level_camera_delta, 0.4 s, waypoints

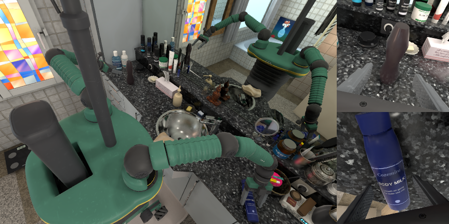R 508 897 252, -5 91 -42, 99 0 -11, 79. L -347 762 1181, 65 54 53, 63 0 -78, 81. Base. Camera 1743, 6 72 69, 100 -9 0

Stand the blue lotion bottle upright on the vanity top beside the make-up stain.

R500517502500500500500 L500500500 B500500500
